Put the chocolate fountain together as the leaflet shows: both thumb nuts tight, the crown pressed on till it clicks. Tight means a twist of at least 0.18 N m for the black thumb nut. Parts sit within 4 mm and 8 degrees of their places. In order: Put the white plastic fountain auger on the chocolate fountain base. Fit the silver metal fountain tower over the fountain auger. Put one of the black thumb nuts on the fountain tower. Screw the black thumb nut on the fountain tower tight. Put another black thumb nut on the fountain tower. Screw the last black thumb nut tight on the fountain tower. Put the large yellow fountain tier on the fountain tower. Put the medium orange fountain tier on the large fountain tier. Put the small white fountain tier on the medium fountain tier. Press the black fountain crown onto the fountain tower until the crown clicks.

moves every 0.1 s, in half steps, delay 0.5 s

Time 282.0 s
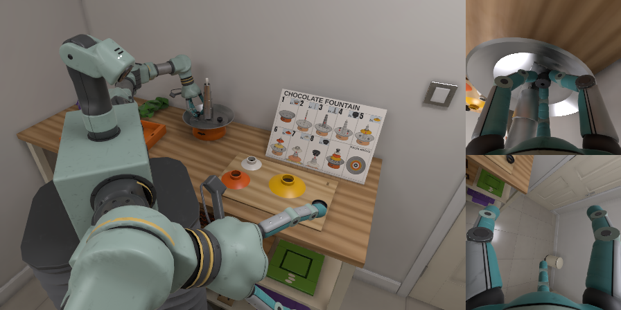C536 R518593319569557544569464438142t500418647i571541647m429541647e444607255 L458680585524597489442523578024t500520646i517489646m482490646e399616538

L496496497485442506500i502500501
L497498499495476503500t500501501
L499498498
Li501500500
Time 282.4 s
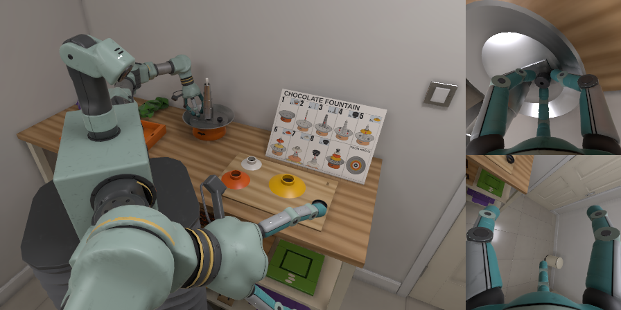C536 R518593319569557544569464438142t500418647i571541647m429541647e444607255 L458680585524597489404525514029t500523646i519487646m480489646e399616538

hold
L499496498502504499500t500494500i496502500m504502500
L499496498502510499500
L499496498509538495500t500494500m504502500
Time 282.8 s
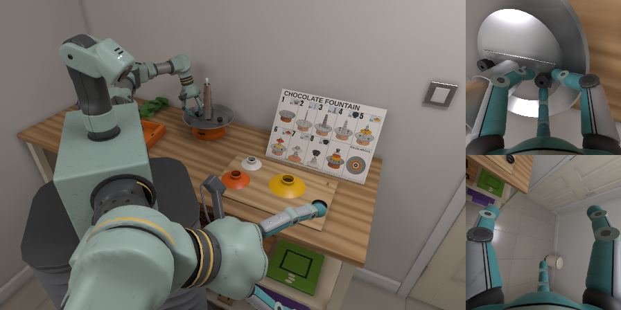C536 R518593319569557544569464438142t500418647i571541647m429541647e444607255 L458680585524596489405521478033t500525646i521488646m479488646e399616538

L499498498518578492500t500496500i496502500m504502500
L499498498529612486500t500495498i495502498m504502498
L499498498533630486500t500488494i487508493m513507493
L499498498533632484500t500482491i480512488m520511488
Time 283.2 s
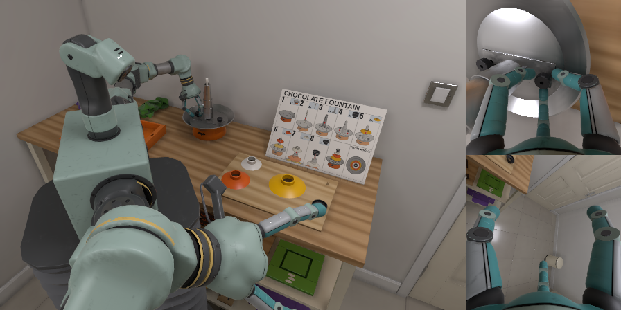C536 R518593319569557544569464438142t500418647i571541647m429541647e444607255 L458680585524596489405522479029t500522647i520489646m480489646e398616538

L499496498531626485500t500485493i483511490m518510490
L499496498525598488500t500486493i485511491
L499494498516558491500
L499494498507524496500i487511492
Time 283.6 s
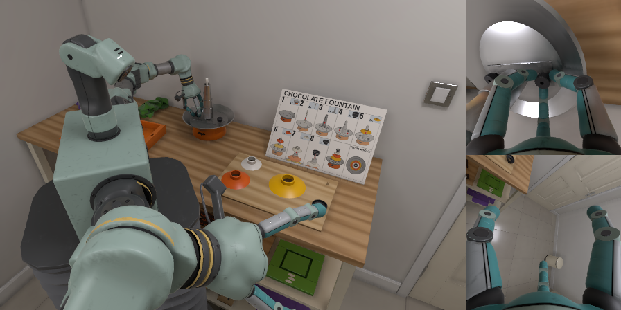C536 R518593319569557544569464438142t500418647i571541647m429541647e444607255 L458680585524596489407526526023t500519647i516490646m483490646e399616538

hold
hold
hold
L499494498500492500500t500493497i493505497m510505495
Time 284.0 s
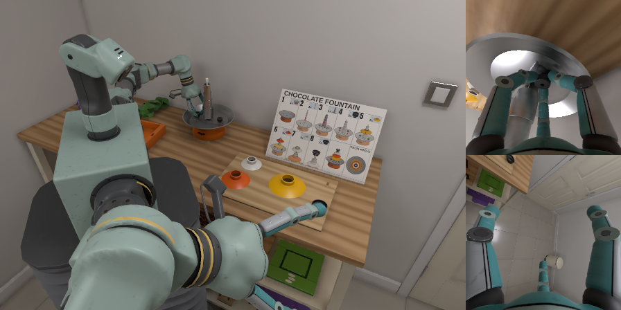C536 R518593319569557544569464438142t500418647i571541647m429541647e444607255 L458681585524597489448522582020t500518646i514490645m483491646e398617538

L499494498496480502500t500499500i499500500m500500501
L499496498487442505500t500501500i501499500m499499500
L499496498476404511500t500503500i502499500m498499500
L499498498468376513500t500503499i502498499m497499499
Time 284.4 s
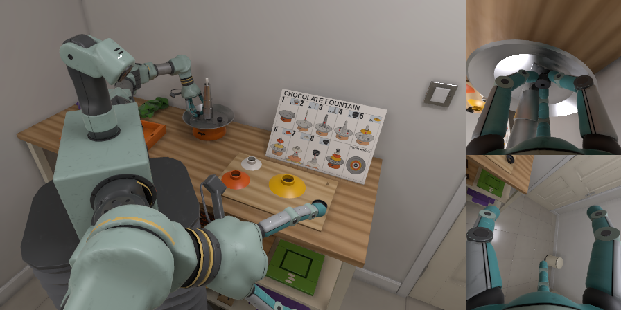C536 R518593319569557544569464438142t500418647i571541647m429541647e444607255 L458681585524597489453521585020t500518646i515490645m483491646e399617538

L499498498467368514500t500503499i502498499m496499499
L499498498469372515500m497499500
L497496499471384514500t500502500i501500501
L499496498480420509500t500502500i502500501m500499500
